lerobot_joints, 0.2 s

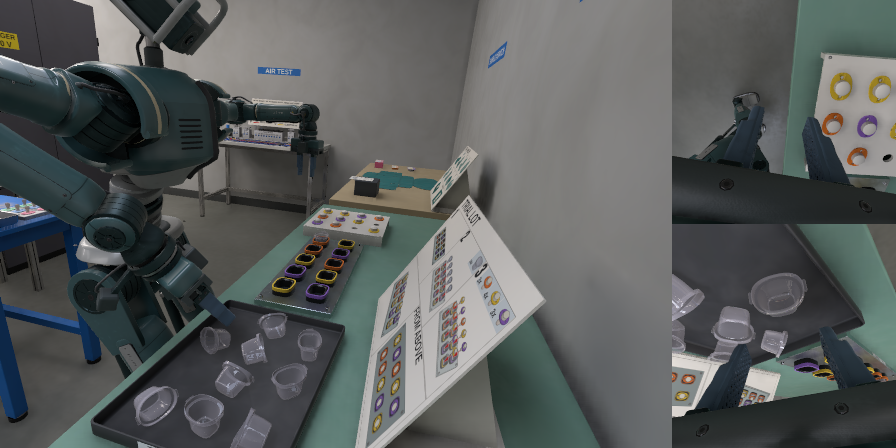R joints 40 115 -84 138 -86 14 -38, 272 -341 81, 45 38 -81, -73 68 -8, 66. L joints 94 95 -90 116 -89 94 -89, 330 449 173, 0 1 -100, 94 -35 -1, 38. Torso joints 439. Base. Camera 467 -857 414, -1 95 -31, 100 3 7
{"right_j1.pos": 40.4, "right_j2.pos": 114.8, "right_j3.pos": -84.4, "right_j4.pos": 137.5, "right_j5.pos": -86.0, "right_j6.pos": 14.1, "right_j7.pos": -37.8, "right_grip.pos": 60, "left_j1.pos": 93.6, "left_j2.pos": 94.5, "left_j3.pos": -90.2, "left_j4.pos": 116.4, "left_j5.pos": -89.4, "left_j6.pos": 93.5, "left_j7.pos": -88.8, "left_grip.pos": 35, "t1.pos": 439.2, "forward.pos": 0.0, "left.pos": 0.0, "turn_left.pos": 0.0}

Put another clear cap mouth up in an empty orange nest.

{"right_j1.pos": 42.7, "right_j2.pos": 115.6, "right_j3.pos": -90.0, "right_j4.pos": 136.3, "right_j5.pos": -78.8, "right_j6.pos": 12.4, "right_j7.pos": -48.3, "right_grip.pos": 60, "left_j1.pos": 93.5, "left_j2.pos": 94.5, "left_j3.pos": -90.3, "left_j4.pos": 116.4, "left_j5.pos": -89.5, "left_j6.pos": 93.4, "left_j7.pos": -88.8, "left_grip.pos": 35, "t1.pos": 439.7, "forward.pos": -0.2, "left.pos": 0.2, "turn_left.pos": 0.0}
